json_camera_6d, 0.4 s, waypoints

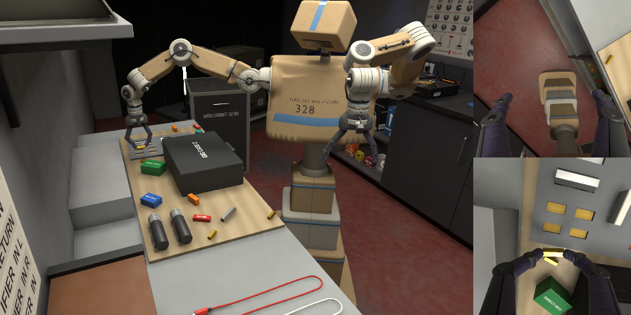R -423 -56 1482, 1 90 44, 87 -22 43, 30, tips 0 -22 145, 0 25 146. L 343 1 1021, 1 89 45, -99 -6 13, 126, tips 0 75 146, 0 -74 147. Base. Camera 686, -1 -90 -45
{"right": {"position": [-0.423, -0.056, 1.482], "rotation": [-0.488, -0.381, 0.785, 0.873, -0.223, 0.435], "gripper": 0.030, "thumb": [0.000, -0.022, 0.145], "index": [0.000, 0.025, 0.146]}, "left": {"position": [0.343, 0.001, 1.021], "rotation": [-0.142, 0.443, -0.885, -0.990, -0.056, 0.131], "gripper": 0.126, "thumb": [0.000, 0.075, 0.146], "index": [0.000, -0.074, 0.147]}, "base": [0.000, 0.000, 0.000]}

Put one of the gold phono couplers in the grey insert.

{"right": {"position": [-0.441, -0.050, 1.515], "rotation": [-0.339, -0.421, 0.841, 0.941, -0.153, 0.303], "gripper": 0.015, "thumb": [0.000, -0.008, 0.140], "index": [0.000, 0.003, 0.138]}, "left": {"position": [0.342, 0.001, 1.021], "rotation": [-0.142, 0.443, -0.885, -0.990, -0.056, 0.130], "gripper": 0.126, "thumb": [0.000, 0.075, 0.146], "index": [0.000, -0.074, 0.147]}, "base": [0.000, 0.000, 0.000]}
